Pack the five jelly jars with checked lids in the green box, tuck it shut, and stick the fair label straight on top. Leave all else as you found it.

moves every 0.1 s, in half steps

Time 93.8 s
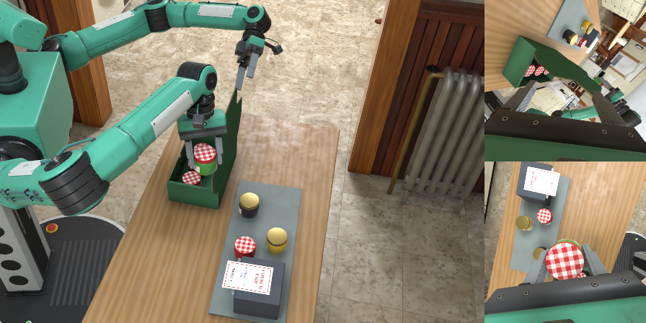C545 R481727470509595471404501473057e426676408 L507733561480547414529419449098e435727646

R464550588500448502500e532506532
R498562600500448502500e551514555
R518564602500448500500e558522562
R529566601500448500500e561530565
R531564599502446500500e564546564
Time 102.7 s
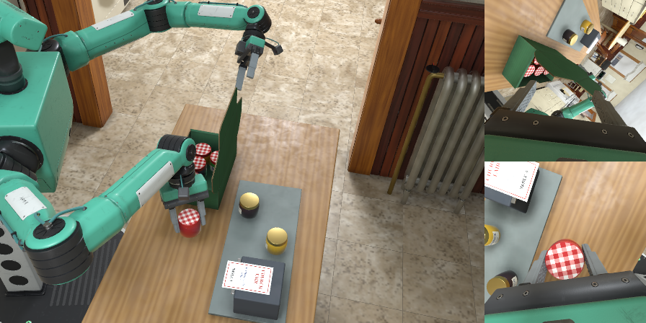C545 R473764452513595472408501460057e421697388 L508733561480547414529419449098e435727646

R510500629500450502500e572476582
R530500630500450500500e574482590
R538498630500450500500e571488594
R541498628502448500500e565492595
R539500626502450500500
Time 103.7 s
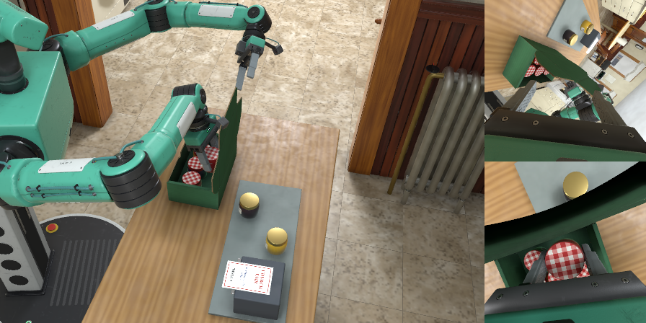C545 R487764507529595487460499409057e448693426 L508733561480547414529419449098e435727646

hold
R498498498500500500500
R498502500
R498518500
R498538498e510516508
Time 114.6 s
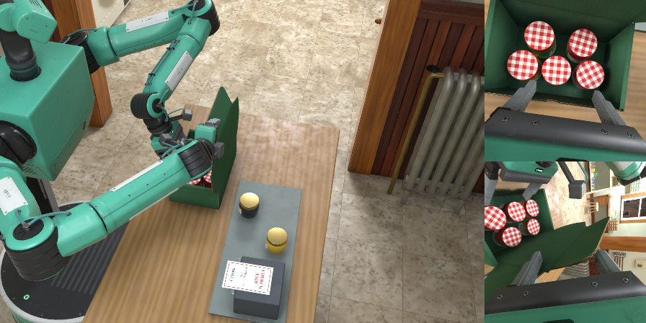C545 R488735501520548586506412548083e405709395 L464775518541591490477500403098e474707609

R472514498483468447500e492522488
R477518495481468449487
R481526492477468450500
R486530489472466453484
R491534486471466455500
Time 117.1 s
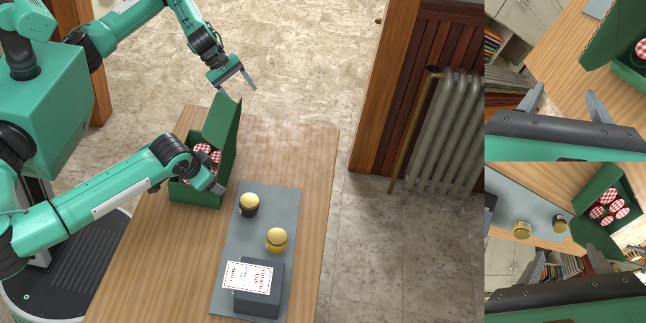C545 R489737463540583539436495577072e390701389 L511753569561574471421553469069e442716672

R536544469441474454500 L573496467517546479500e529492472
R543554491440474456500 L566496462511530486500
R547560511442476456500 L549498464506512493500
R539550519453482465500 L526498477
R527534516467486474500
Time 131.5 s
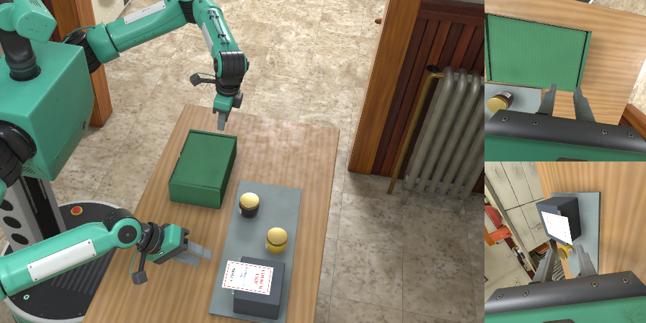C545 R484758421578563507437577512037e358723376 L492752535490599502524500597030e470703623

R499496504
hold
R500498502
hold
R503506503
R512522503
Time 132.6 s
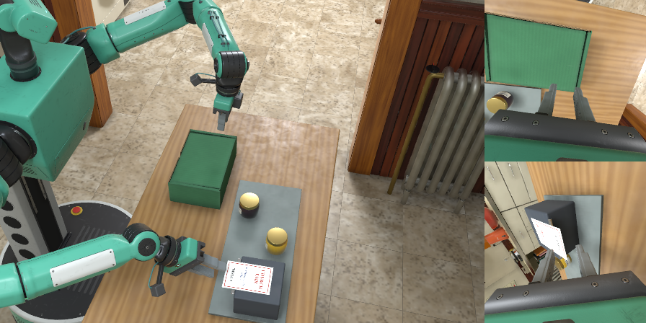C545 R493770420577563507437577512037e367723377 L492752535490599502524500597030e470703623

R531508497
R531504497
R530504496
R521498499498500500494
R508488500
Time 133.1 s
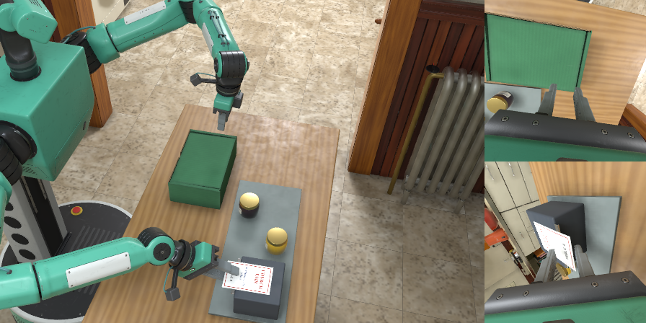C545 R501771419577563506437577512031e374723378 L492752535490599502524500597030e470703623

R500486500500500500494
hold
R500496502500500500494
R500498502
R502498500500500500494
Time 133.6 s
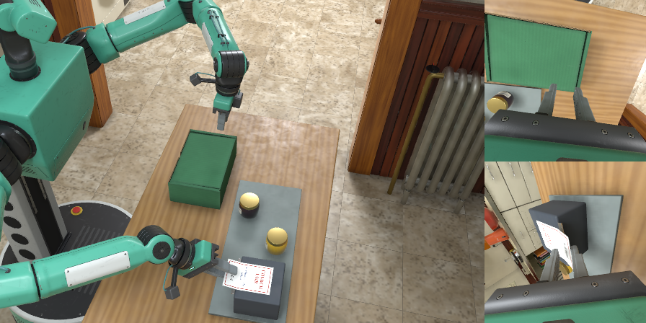C545 R500770419577563507437576512015e374722378 L492752535490599502524500597030e470703623

hold
R502500500498500500495
hold
R502502500500500500497
hold
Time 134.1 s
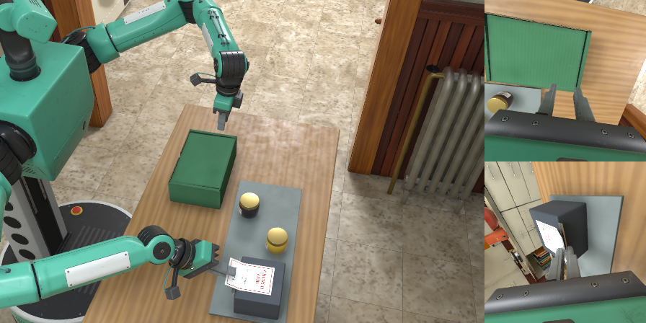C545 R501770419577563507437577511005e374722379 L492752535490599502524500597030e470703623

R500500502500500498497
hold
hold
hold
hold
R495508503501502504504
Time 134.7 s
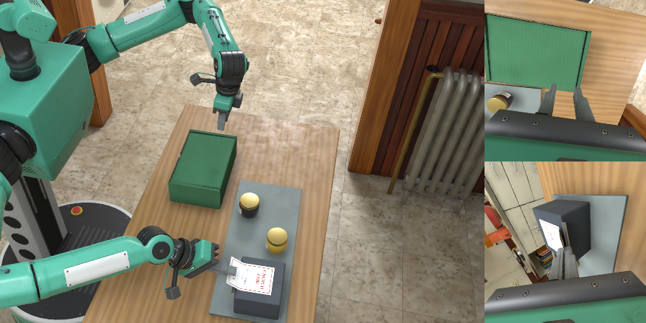C545 R501769419579561507439578511002e373722378 L492752535490599502524500597030e470703623

hold
hold
hold
hold
hold
R497490503
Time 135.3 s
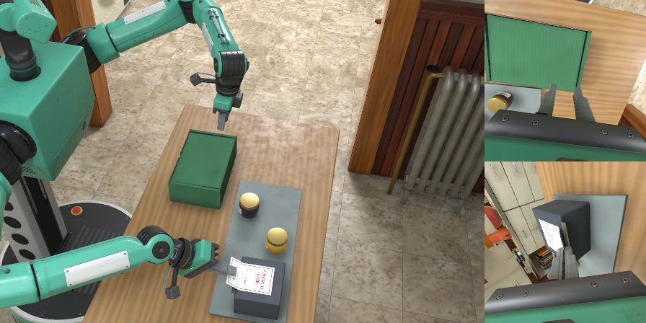C545 R501769419579561506439578511002e373722378 L492752535490599502524500597030e470703623

R500472502
R500452502501500504490e507474506
R500440502500500502500
R501434504
R502432509
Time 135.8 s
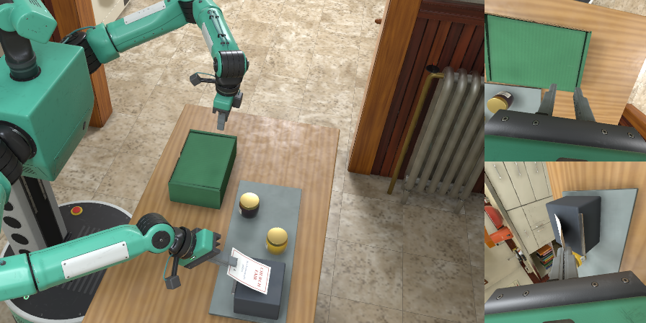C545 R502757419578563507437577512000e374717379 L492752535490599502524500597030e470703623

R496436534
R487448565
R478472596e531474515
R472492615e537474517
R469502620e547478521
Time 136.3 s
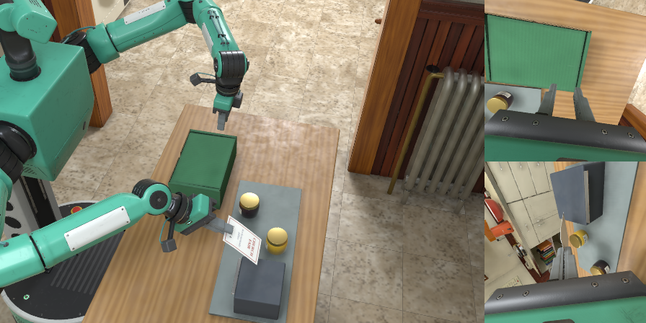C545 R498747437578563506437577512000e379711382 L492752535490599502524500597030e470703623

R469502620500502500500e554478524
R468504622e563476531
R468502622e569474538
R468502622e574472545
R469502620e578472553
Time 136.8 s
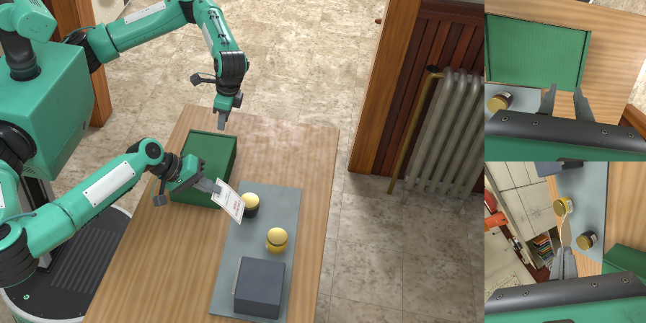C545 R490748469578563505437577512000e395704391 L492752535490599502524500597030e470703623

R469502620e582472562
R469502620e584472572
R469504620500500500500e584472582
R469504620e582474590
R468502616e576476597
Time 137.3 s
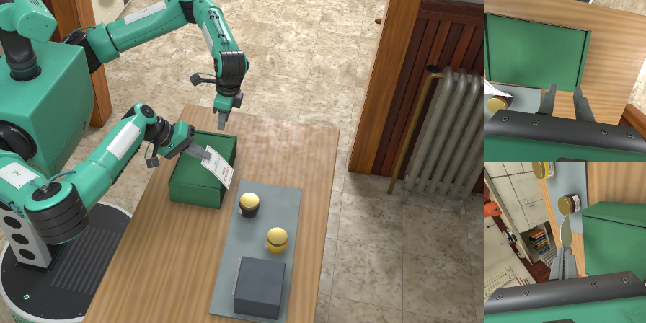C545 R483749501578563505437577512000e416696410 L492752535490599502524500597030e470703623

R469502608500502500500e570480600 L498498502
R476500587e552484579
R482500560
R489500528
hold
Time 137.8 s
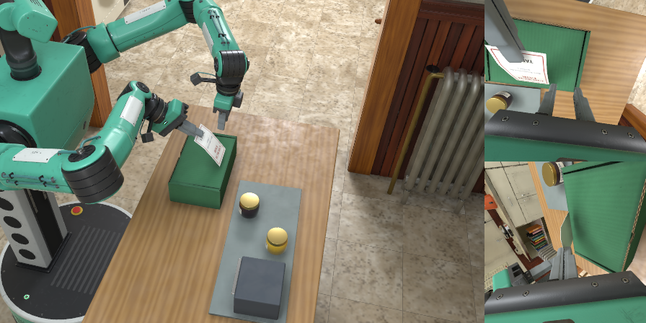C545 R478750520578563504437577513000e428692429 L492752536490599502524500597030e470703624

R498498500
hold
R498500500 L498498498
R497508497 L496502491
R493518494 L492506480
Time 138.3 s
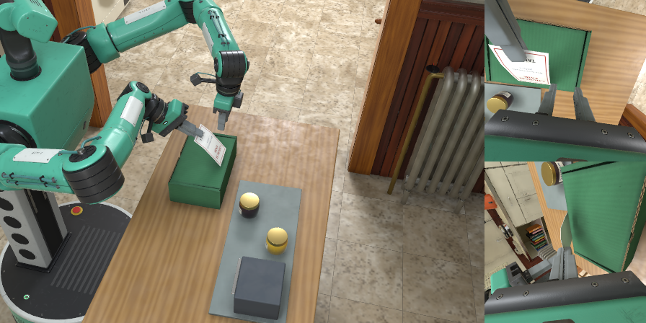C545 R478751520578563504437577513000e428693429 L492752535490599502524500597030e470703623

R493524496 L489510465500498500500
R492524498 L488512454
R487522501 L486516444500498500500e512502447
R483522502 L485520439500498500500e511502443
R479522503 L485526447
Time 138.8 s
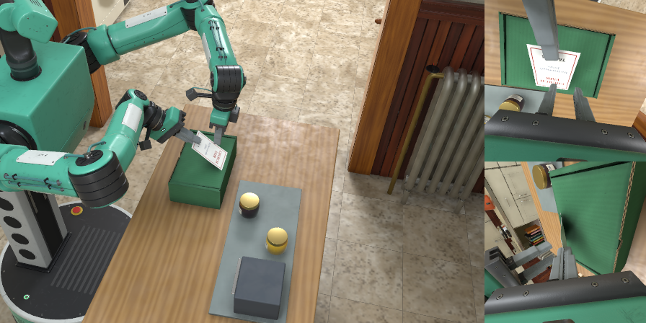C545 R475757520578563504437577513000e430696429 L489756522490599502522500597030e472704612

R481524504 L490530463
R483528504 L494530480
R485532505 L495528493
R487530503 L496526499
R489526502e509514506 L498524500
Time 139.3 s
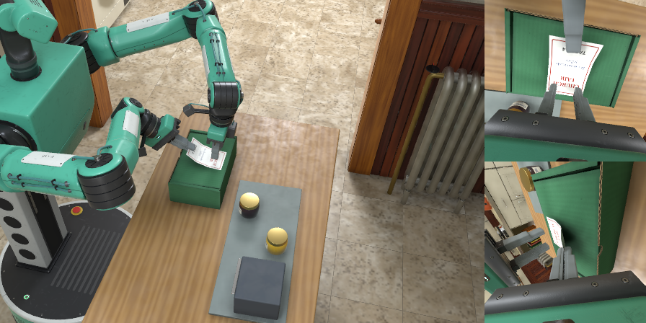C545 R471765521578563504437577513000e434701432 L488764517490599502522500598030e474708607

R492520500e507510504 L498522500
R496514501500500500517e506508501 L498520500
R498502500 L498520502
R502494498 L498522502
R504492499 L498518500
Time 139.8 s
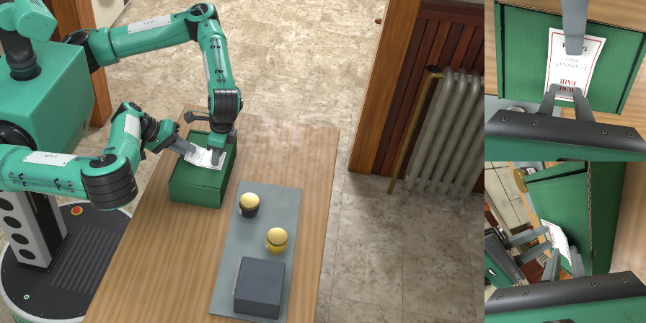C545 R471768521578563504437577513017e434702432 L488770517490599502522500598030e475711608

L498512500
L498510500
hold
hold
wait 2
R498498498
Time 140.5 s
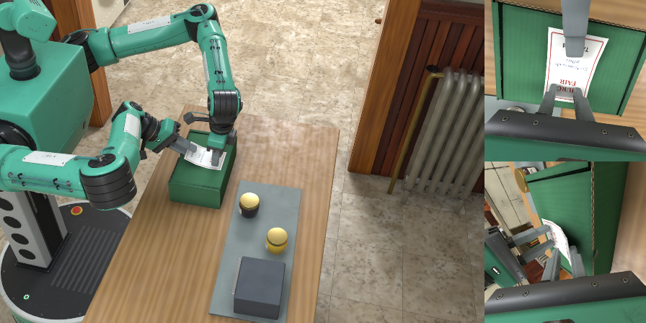C545 R471767521578563504437577513017e434702432 L488771517490599502522500598030e475711608

hold
hold
hold
R488490499 L498508500
R473478494500500500508 L498506500
R455468480501500504500
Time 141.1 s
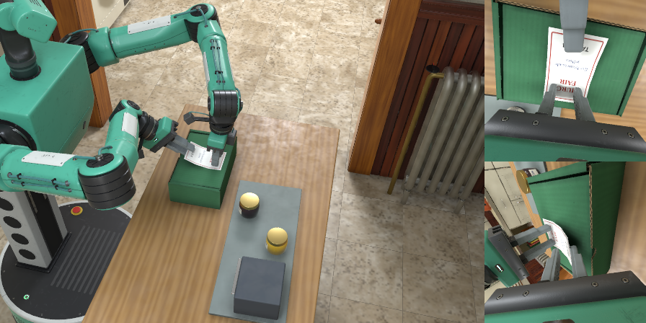C545 R469765520578563504437577513026e433700431 L488771517490599502522500598030e475711608

R448462459502500509519 L496504499
R463458426503500515500e429478408 L489496502e498492500
R489454401504500519519e400488379 L477488503
R513452388506500520500e387504376 L457488507
R527454387504500517520e391516391 L448494511
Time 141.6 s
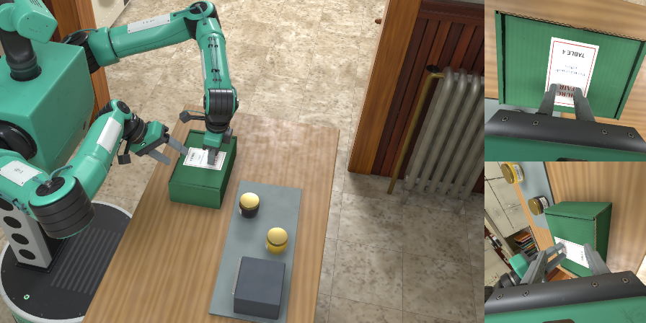C545 R463755500568573507427567515064e413696407 L483770518490599502522500598030e475709609

R535456389502500517500e401520412 L461506510
R539456390502500519518e412524429 L482514506
R539456392504502517500e424524446 L496512501
R535460397504502517508e441520460 L498500502
R527468418501500513500e461514475 L489488504
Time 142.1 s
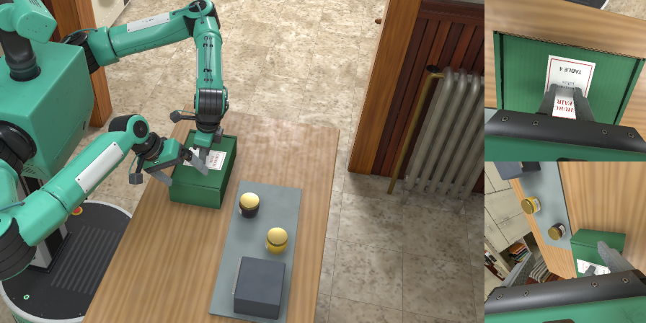C545 R473744471556582510418554518110e390702389 L478771519490599502522500598030e474709611

R519476443500500508500 L476474507
R506486473499500504500 L457474511
L448490513
L461510510
L480522506
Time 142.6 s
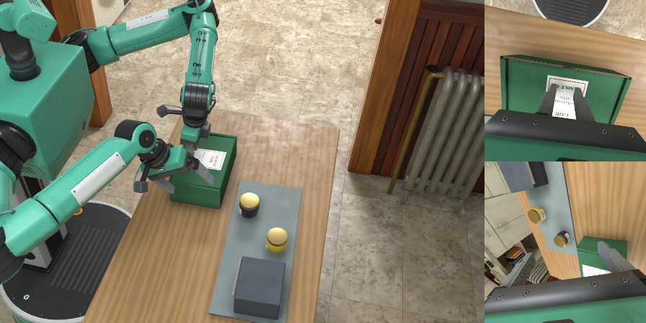C545 R475740463552585510415550518110e387703387 L469769521490599502522500598030e473707613

L493522503
L498514502e500500498
Le500498498
L498498502
L498480502
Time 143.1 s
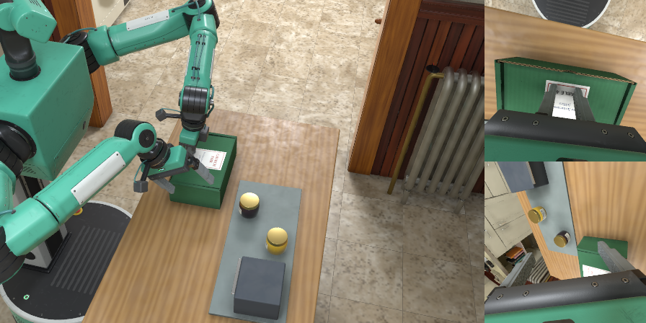C545 R475741463552585510415550518110e387703388 L468772521490599502522500598030e474708613

L501458506500500500518
L506434530
L510422558500500500535e477468554
L514424581e471472573
L520432595500500500531e468484585
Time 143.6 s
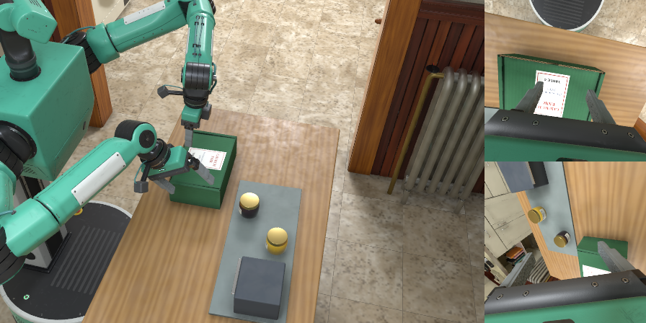C545 R475741463552585510415550518110e387703388 L471756531490599502522500598074e469702623

L521438599e467492585
L518442592500498500515e466496576
L512456572e473498555
L507468549e482498535
L505484524
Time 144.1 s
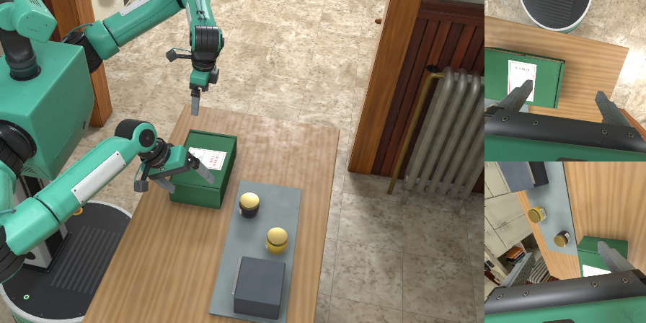C545 R475741464552585510415550518110e387703387 L475743552490599502521501598110e461700642

hold
hold
L498498502
hold
hold
hold
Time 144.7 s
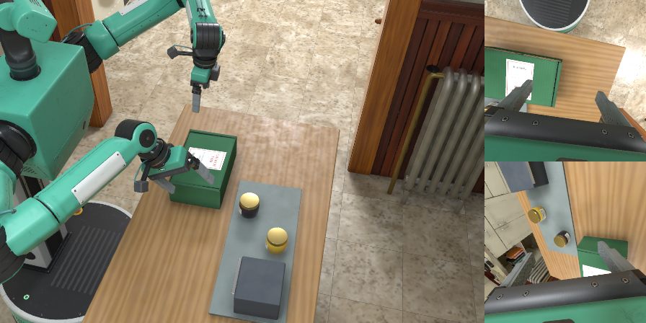C545 R475741464552585510415550518110e387703388 L476742553490599502521500598110e461700642

R498496502 L498498500
hold
hold
hold
hold
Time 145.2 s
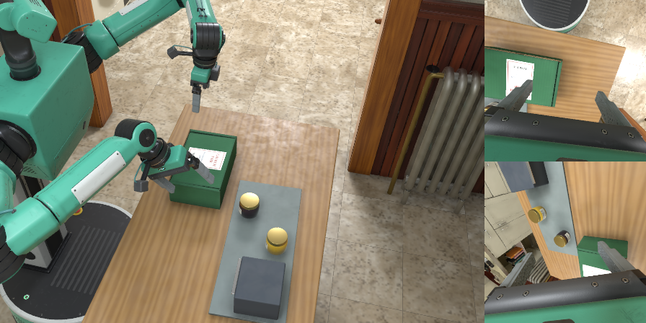C545 R475740464552585510415550518110e387702388 L476742553490599502521500598110e461700642

hold
hold
hold
hold
hold
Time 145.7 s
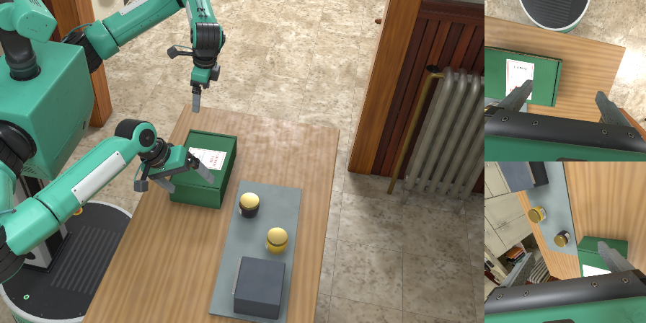C545 R475740464552585510415550518110e387702388 L476742553490599502521500598110e461700642

done
